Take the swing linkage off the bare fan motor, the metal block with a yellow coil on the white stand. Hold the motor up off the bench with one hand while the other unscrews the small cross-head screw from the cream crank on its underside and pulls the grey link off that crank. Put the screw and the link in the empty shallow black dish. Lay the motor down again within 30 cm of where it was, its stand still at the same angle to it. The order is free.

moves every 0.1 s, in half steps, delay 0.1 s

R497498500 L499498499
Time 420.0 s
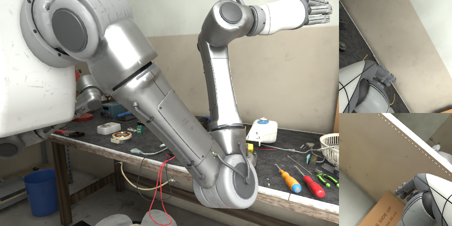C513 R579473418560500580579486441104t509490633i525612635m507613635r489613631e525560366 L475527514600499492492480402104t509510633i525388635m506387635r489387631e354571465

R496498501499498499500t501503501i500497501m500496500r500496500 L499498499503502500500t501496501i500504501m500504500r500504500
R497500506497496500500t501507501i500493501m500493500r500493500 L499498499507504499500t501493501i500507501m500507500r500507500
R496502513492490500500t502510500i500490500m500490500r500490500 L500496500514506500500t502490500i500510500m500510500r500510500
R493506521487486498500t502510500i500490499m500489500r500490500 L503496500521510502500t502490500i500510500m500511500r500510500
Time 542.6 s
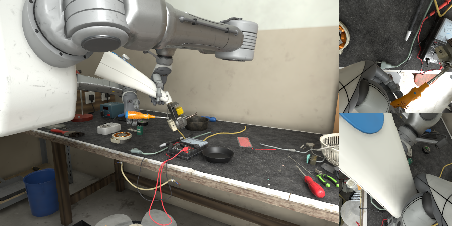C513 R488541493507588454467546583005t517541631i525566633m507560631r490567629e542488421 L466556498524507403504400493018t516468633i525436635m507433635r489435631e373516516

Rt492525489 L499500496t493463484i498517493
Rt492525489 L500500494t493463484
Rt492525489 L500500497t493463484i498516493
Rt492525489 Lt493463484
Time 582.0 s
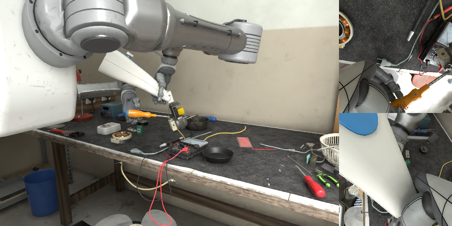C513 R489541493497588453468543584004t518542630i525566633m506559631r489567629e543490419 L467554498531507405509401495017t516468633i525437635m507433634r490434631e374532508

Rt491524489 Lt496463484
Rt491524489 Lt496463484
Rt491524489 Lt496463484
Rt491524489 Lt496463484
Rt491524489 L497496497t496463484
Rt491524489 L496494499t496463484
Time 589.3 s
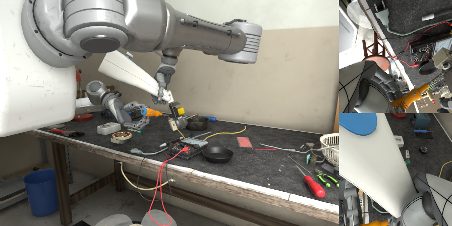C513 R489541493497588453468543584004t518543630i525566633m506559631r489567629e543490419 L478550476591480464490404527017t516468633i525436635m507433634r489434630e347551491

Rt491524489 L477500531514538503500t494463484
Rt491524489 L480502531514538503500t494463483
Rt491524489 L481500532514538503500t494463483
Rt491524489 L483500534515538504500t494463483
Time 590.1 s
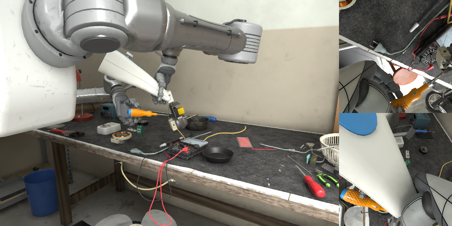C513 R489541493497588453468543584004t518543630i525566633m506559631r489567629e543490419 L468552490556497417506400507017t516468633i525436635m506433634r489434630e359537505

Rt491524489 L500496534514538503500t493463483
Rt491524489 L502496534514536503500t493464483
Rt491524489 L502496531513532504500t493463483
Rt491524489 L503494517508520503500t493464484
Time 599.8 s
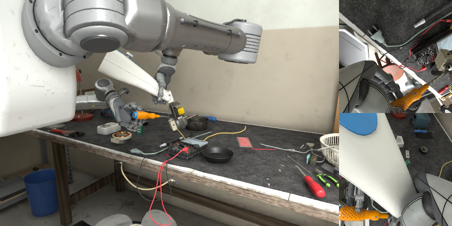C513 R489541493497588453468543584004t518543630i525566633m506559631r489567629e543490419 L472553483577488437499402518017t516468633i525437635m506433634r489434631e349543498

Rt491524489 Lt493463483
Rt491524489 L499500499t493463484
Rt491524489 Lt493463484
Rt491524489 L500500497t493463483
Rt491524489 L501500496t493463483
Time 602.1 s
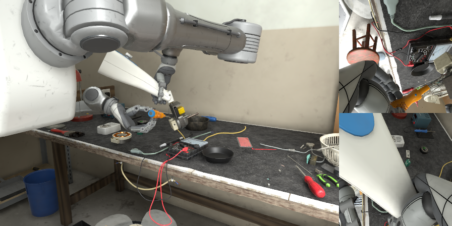C513 R489541493497588453468544584004t518543630i525566633m506559631r489567629e543490419 L483551474596476485482406530017t516468633i524437635m508433634r489434630e347553489

Rt491524489 L529488483487470498500t493463483
Rt491524489 L530486485486468497500t493463483
Rt491524489 L533486488486466497500t493463483
Rt491524489 L534486489486464497500t493463483
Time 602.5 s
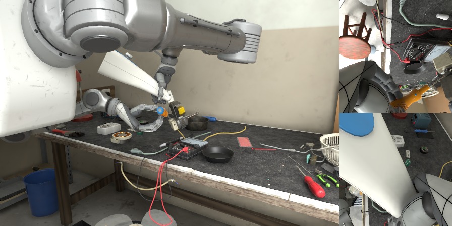C513 R489541493497588453468544584004t518543630i525566633m506559631r489566629e543490419 L490549472596474510472410533017t516468633i524437635m508433634r489434630e354563478

Rt491524489 L534486492486464497500t493463483
Rt491524489 L533486493487466496500t493463483
Rt491524489 L528488498489470497500t493463483e562530417
Rt491524489 L521490499490474498500t493463483e553520434
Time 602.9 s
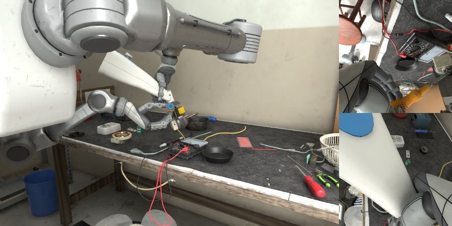C513 R489541493497588453468544584004t518543630i525566633m506559631r489567629e543490419 L497546472590474535462414533017t516468633i524437635m508433634r489434630e367574458

Rt491524489 L511492500493484498500t493463483e533510459
Rt491523489 L504496499t493463483
Rt491523489 Lt493463483
Rt491523490 Lt493463483
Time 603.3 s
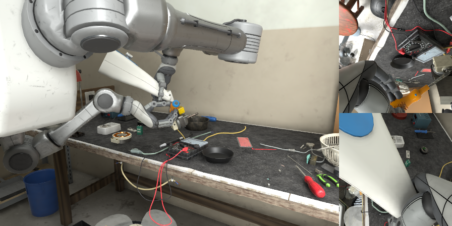C513 R489541493497588453467543584004t518543630i525566633m506559631r489567629e543490419 L500545472585475546457415532017t516468633i524437635m508433634r489434630e374577449

Rt491523490 L496498499t493462483m498515493
Rt491523490 L487500496504510501500t493462483
Rt491523489 L477504497507522502500t493463483
Rt491524489 L472506500510526502500t493463483
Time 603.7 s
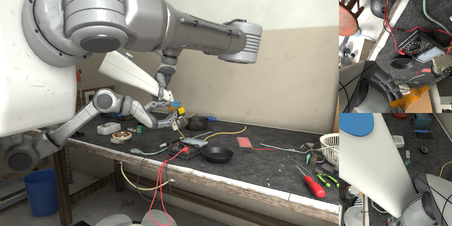C513 R489541493497588453468543584004t518543630i525566633m506559631r489567629e543490419 L499545472586475544459415532017t516468633i524437635m507433634r489434630e373577451

Rt491524489 L470504501510526502500t493463483
Rt491523489 L477496500506518500500t493463483
Rt491523489 L486490497t493463484
Rt491523489 L489488494503506500500t493463484
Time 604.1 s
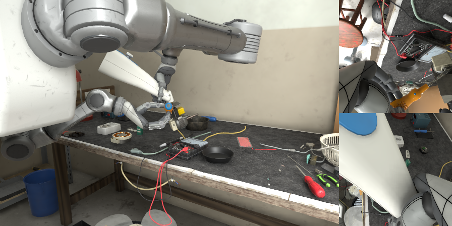C513 R489541493497588453468544584004t518543630i525566633m506559631r489567629e543490419 L495546472592474529465412533017t516468633i524437635m506433634r489434631e363571465

Rt491523490 L485492496506512500500t493463484
Rt491523490 L477500500510522502500t493463484
Rt491523489 L470506504511530503500t493464484
Rt491524489 L465508509511534503500t493464484
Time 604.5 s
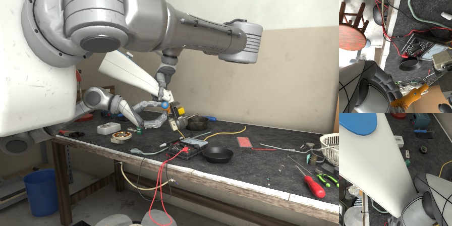C513 R489541493497588453468543584004t518543630i525566633m506559631r489567629e543490419 L491545471595474519469411533017t516467633i524436635m506433634r489434631e359568472

Rt491524489 L463508511513536502500t493464484e448416598
Rt491523489 L464508515514536503500t493464484
Rt491523489 L466508519514536503500t493464484
Rt491523489 L467508521514536503500t493464484
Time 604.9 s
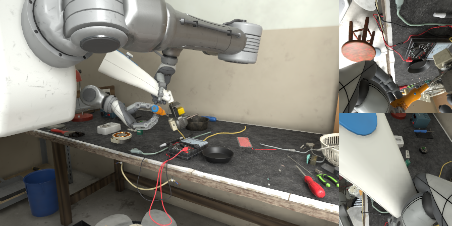C513 R489541493497588453468543584004t518543630i525566633m506559631r489567629e543490419 L484548472597476493479408532017t516467633i524436635m506433634r489434631e348552490

Rt491523490 L469508522514536503500t493464484
Rt491523490 L471506522514536503500t493464484
Rt491523489 L473504524513538502500t493464484
Rt491524489 L474502525513538502500t493464484
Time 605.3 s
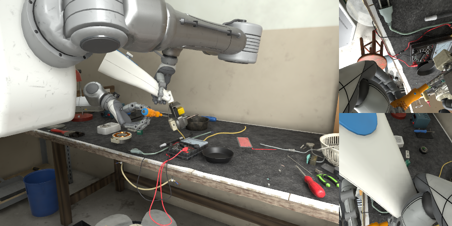C513 R489541493497588453468543584004t518543630i525566633m506559631r489567629e543490419 L478550476592480467489404527017t516467633i524436635m506433634r489434631e344544496

Rt491524489 L476502527514536503500t493464484
Rt491523489 L478502527514536503500t493464484
Rt491523489 L481502529514536503500t493464484
Rt491523489 L485502531514536503500t493464484
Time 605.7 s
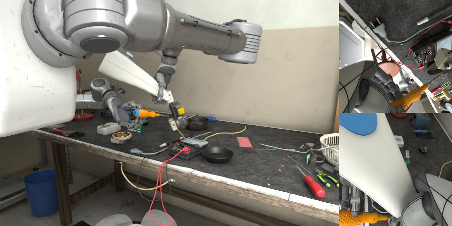C513 R489541493497588453468543584004t518543630i525566633m506559631r489567629e543490419 L472551481581486442497402520017t516467633i524436635m506433634r489434631e346540500

Rt491523490 L487500532514536503500t493464484
Rt491523490 L488500531514536503500t493464484
Rt491523489 L490500532514536503500t493464484
Rt491524489 L494498534514536503500t493464484
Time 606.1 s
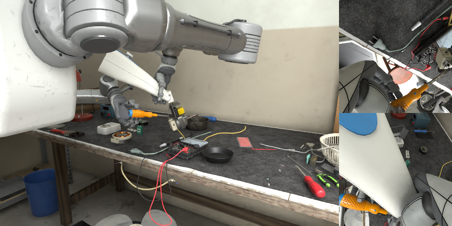C513 R489541493497588453468543584004t518543630i525566633m506559631r489567629e543490419 L469552487563494423503401510017t516467633i524436635m506433634r489434631e353534506

Rt491524489 L497496534514536503500t493464484
Rt491523489 L498496533514534503500t493464484
Rt491523489 L500496528513530504500t493464484
Rt491523489 L500496517508518503500t493464484
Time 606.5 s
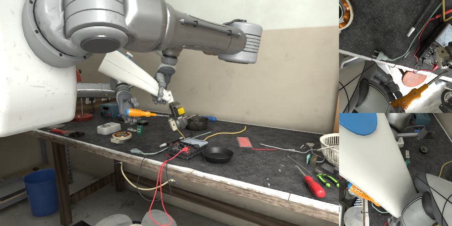C513 R489541493497588453468543584004t518543630i525566633m506559631r489567629e543490419 L467553494542503409506400500017t516467633i524436635m506433634r489434631e364527511

Rt491523490 L500496503t493464484
Rt491523490 Lt493464484
Rt491523489 Lt493464484i499514495
Rt491524489 Lt493464484
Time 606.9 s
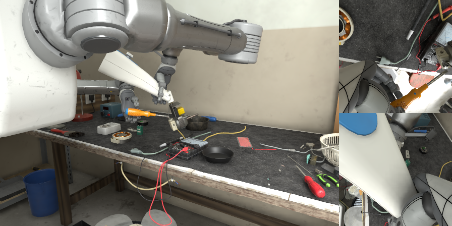C513 R489541493497588453468543584004t518543630i525566633m506559631r489567629e543490419 L466552497534506406508400496017t516467633i524436635m506433634r489434631e368524513

Rt491524489 L503502497501498499500t493464484
Rt491523489 L504504499500496497500t493464484r500505498
Rt491523489 L503504497t493464484
Rt491523489 L500502497t493464484
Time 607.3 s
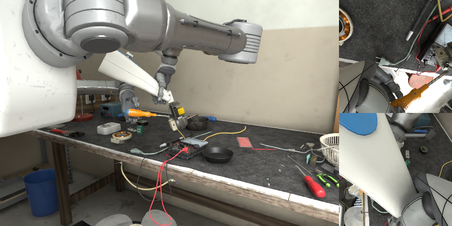C513 R489541493497588453468543584004t518543630i525566633m506559631r489567629e543490419 L467553497535506407507400496017t516467633i525436635m506433634r489434631e368525512

Rt491523490 L500500497t493464484
Rt491523490 L500498500t493464484
Rt491523489 L500498500t493464484
Rt491524489 Lt493464484
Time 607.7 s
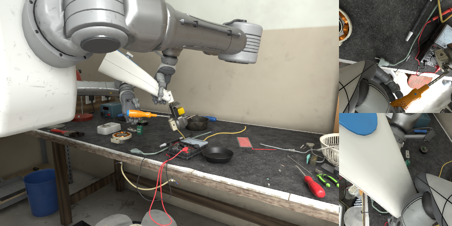C513 R489541493497588453468543584004t518543630i525566633m506559631r489567629e543490419 L467554497536506407506400496017t516468633i526437635m506433634r489434630e368525512

Rt491524489 L499500499t493464484
Rt491523489 Lt493464484
Rt491523489 L500500497t493464484
Rt491523489 L501500496t493464484
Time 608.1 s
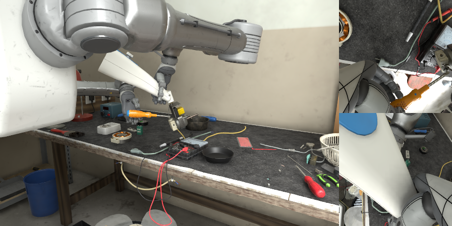C513 R489541493497588453468543584004t518543630i525566633m506559631r489567629e543490419 L467554497536506407506400496017t516468633i526437635m506433634r489434630e368525512

Rt491523490 L500500494501500501500t493464484
Rt491523490 L499500496t493463484
Rt491523489 Lt493463484i498513495
Rt491524489 Lt493463484
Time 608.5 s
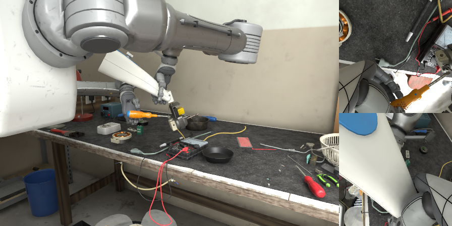C513 R489541493497588453468543584004t518543630i525566633m506559631r489567629e543490419 L467555497536506407506400496017t516468633i526437635m507433634r489434631e369525512

Rt491524489 Lt493463483
Rt491523489 L497492497t493463483
Rt491523489 L496488496t493463483
Rt491523489 L496488496t493463484
Rt491523489 L496490496t493464484i497513495
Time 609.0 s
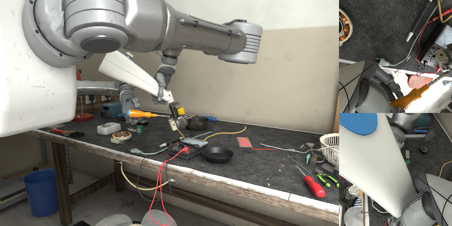C513 R489541493497588453468543584004t518543630i525566633m506559631r489567629e543490419 L467554497536506407507400496017t516468633i526437635m507433634r489434630e368525512

Rt491523490 Lt493464484r500505499
Rt491523490 Lt493464484
Rt491523489 Lt493464484
Rt491524489 Lt493464484r500505498
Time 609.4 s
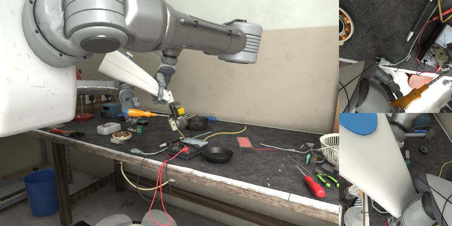C513 R489541493497588453468543584004t518543630i525566633m506559631r489567629e543490419 L467553497536506407507400496017t516468633i525437635m506433634r489434631e368525512

Rt491524489 Lt493464484
Rt491523489 L499500496500498500500t493464484
Rt491523489 L497502494t493464484
Rt491523489 Lt493464484
Rt491523490 L500500497t493464484
